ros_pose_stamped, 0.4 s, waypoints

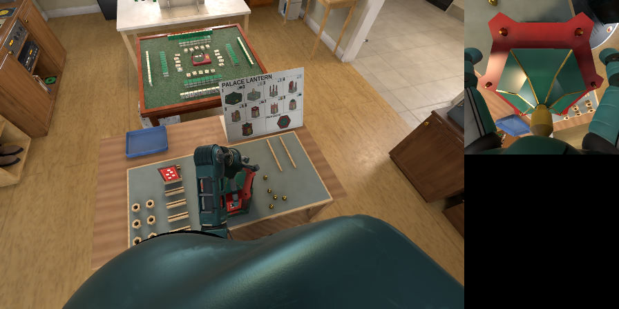R 378 -244 178, 0 0 -100, -16 99 0, 148, tips 0 -101 141, 86 50 142, -86 50 143. Base. Head -37 57. Camera 86 -42 893, 43 -33 -84, -60 -80 0
pose: {position: {x: 0.3784, y: -0.2436, z: 0.1782}, orientation: {x: 0.081, y: -0.997, z: -0.002, w: 0.000}}
gripper: {position: 0.1478}
thumb: {thumb_x: 0.0000, thumb_y: -0.1010, thumb_z: 0.1406}
index: {index_x: 0.0865, index_y: 0.0499, index_z: 0.1424}
middle: {middle_x: -0.0860, middle_y: 0.0497, middle_z: 0.1428}
base: {forward: 0.0000, left: 0.0000, turn_left: 0.000}
head: {pan: -0.644, tilt: 0.996}

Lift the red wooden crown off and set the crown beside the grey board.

pose: {position: {x: 0.3786, y: -0.2438, z: 0.1762}, orientation: {x: 0.081, y: -0.997, z: -0.001, w: -0.001}}
thumb: {thumb_x: 0.0000, thumb_y: -0.0947, thumb_z: 0.1458}
index: {index_x: 0.0825, index_y: 0.0476, index_z: 0.1453}
middle: {middle_x: -0.0801, middle_y: 0.0464, middle_z: 0.1477}
